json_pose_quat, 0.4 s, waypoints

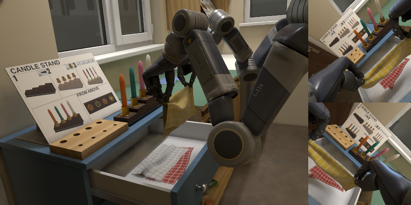R 450 -76 910, 0 0 -100, 100 9 0, 0, tips 16 40 125, 26 53 126, 9 52 125, -10 43 56, -22 42 51. L 463 128 911, 0 0 -100, -97 22 0, 0, tips 15 -35 124, 20 -50 125, 6 -47 125, -10 -43 56, -22 -42 51. Base. Camera 151 787 1121, 44 -85 -29, -90 -44 -8
{"right": {"position": [0.450, -0.076, 0.910], "rotation": [0.001, 0.675, 0.738, -0.001], "gripper": 0.000, "thumb": [0.016, 0.040, 0.125], "index": [0.026, 0.053, 0.126], "middle": [0.009, 0.052, 0.125], "ring": [-0.010, 0.043, 0.056], "little": [-0.022, 0.042, 0.051]}, "left": {"position": [0.463, 0.128, 0.911], "rotation": [0.001, 0.623, -0.782, -0.001], "gripper": 0.000, "thumb": [0.015, -0.035, 0.124], "index": [0.020, -0.050, 0.125], "middle": [0.006, -0.047, 0.125], "ring": [-0.010, -0.043, 0.056], "little": [-0.022, -0.042, 0.051]}, "base": [0.000, 0.000, 0.000]}

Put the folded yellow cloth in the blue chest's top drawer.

{"right": {"position": [0.564, -0.090, 0.802], "rotation": [0.000, 0.668, 0.744, -0.002], "thumb": [0.019, 0.072, 0.109], "index": [0.020, 0.038, 0.119], "middle": [0.004, 0.037, 0.117], "little": [-0.021, 0.042, 0.051]}, "left": {"position": [0.575, 0.116, 0.802], "rotation": [0.000, 0.631, -0.776, 0.000], "thumb": [0.019, -0.067, 0.110], "index": [0.020, -0.035, 0.118], "middle": [0.004, -0.032, 0.116], "ring": [-0.010, -0.043, 0.055], "little": [-0.021, -0.042, 0.051]}}
